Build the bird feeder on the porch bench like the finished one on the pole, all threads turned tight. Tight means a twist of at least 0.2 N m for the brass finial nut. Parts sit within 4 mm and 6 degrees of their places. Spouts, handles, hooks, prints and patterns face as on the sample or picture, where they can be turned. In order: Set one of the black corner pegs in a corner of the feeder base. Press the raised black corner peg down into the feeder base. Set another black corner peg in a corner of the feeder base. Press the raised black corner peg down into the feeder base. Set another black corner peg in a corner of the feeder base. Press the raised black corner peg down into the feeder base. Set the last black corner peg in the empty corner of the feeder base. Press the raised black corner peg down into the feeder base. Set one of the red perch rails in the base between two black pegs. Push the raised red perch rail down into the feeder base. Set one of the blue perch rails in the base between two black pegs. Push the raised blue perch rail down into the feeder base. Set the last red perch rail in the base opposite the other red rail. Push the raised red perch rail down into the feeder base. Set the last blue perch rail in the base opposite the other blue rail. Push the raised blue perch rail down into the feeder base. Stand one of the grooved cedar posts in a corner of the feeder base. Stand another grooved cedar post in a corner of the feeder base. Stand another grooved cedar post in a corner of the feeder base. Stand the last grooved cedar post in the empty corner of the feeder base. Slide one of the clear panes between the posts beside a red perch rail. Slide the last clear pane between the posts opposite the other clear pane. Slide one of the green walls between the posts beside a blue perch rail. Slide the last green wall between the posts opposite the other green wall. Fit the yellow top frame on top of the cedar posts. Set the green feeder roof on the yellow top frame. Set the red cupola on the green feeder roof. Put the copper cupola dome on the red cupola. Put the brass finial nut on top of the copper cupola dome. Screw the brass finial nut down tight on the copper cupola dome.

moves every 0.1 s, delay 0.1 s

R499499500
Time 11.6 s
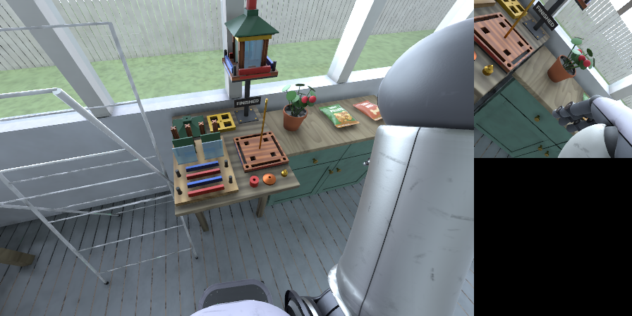C550 R597600315500600500488500599081t513490603i518589604m503590605r489590602e541517281 E493550

Rm500499500
Ri498500500m500484499r500491501
Ri496500500m500463488r500464495
Ri496500500m501453468r502446473
Ri497500500m502464463r502456456
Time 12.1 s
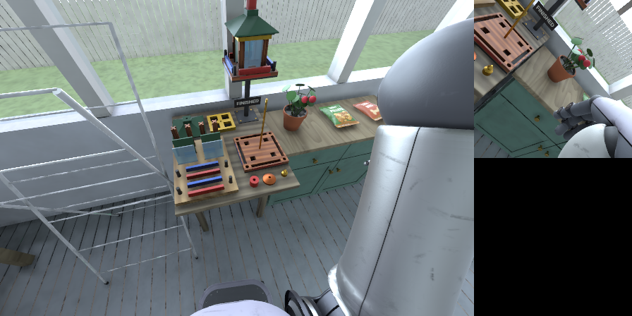C550 R597600315500600500488500599074t513490603i515589604m503563600r489566601e541517281 E493550

Rm502483472r502479460
hold
Rm500498494
Rm500500496r500500497
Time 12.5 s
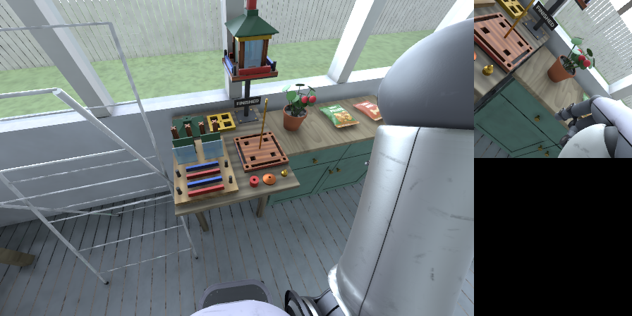C550 R597600315500600500488500599060t513490603i513589604m505536566r491533557e541517281 E493550

R499501499
R497505500499498499500
R493514502497496498500
R489525505494493497500e502507509
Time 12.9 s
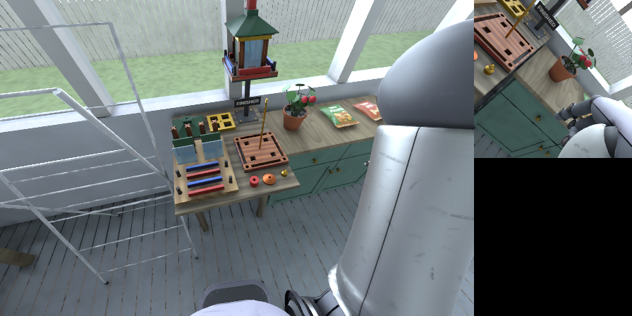C550 R597601315500600499487501599061t513489603i513589604m505537562r491533555e542517281 E493550

R483536506492490496500e503510512
R478547506490487496500e504514516
R472557503488483495500e504519520
R465565499486480495500e505522522
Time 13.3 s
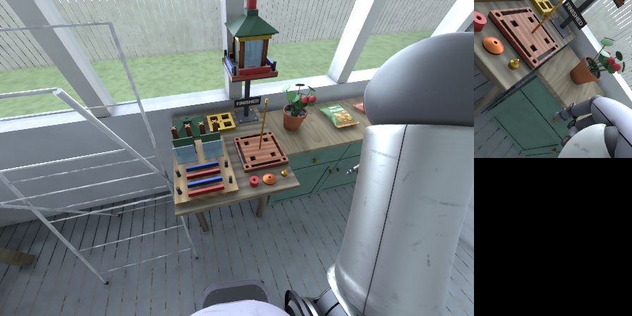C550 R591615317506599489475512596061t513489603i513589604m505537562r491533555e542520285 E493550

R458571494485477495500e505526524
R451575488484474496500e505529525
R444576480484471497500e505533525
R437574473485469499500e505535523
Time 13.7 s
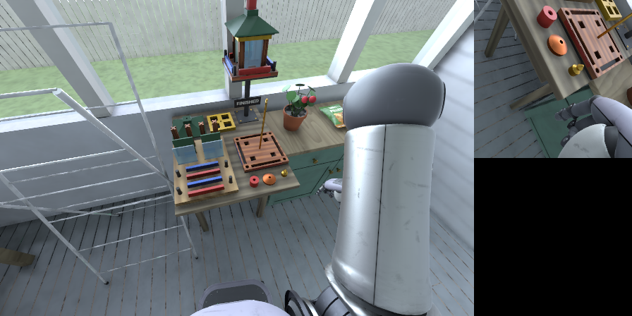C550 R576641314517595474450531581061t513489603i513589604m505537562r491533555e544529293 E493550

R431570465486468501500e506538522
R426564459486466503500e506539520
R423555453487466504500e506540518
R421544451489466506500e506541515
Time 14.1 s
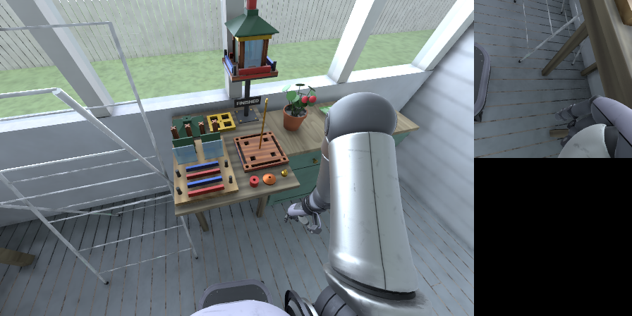C550 R553666301529590466423543547061t513489603i513589604m505537562r491533555e546542302 E493550

R421533449491467509500e506540513
R423522450492468511500e507539510
R426512453494469512500e507538508
R431503459496472512500e506535505
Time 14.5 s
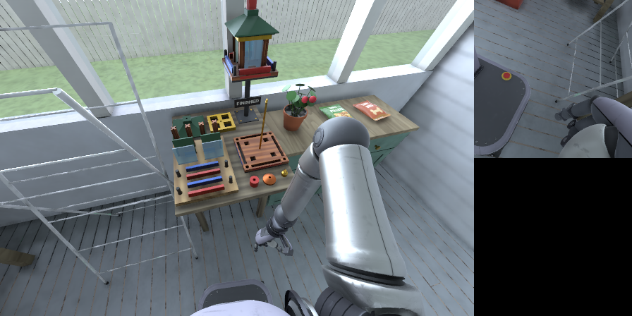C550 R525678283533589468407537507061t513489603i513589604m505537562r491533555e548557307 E493550

R437496464497475513500e506532503
R443491469498477512500e507530502
R451487475499480512500e508528500
R458485481500483511500e507524499
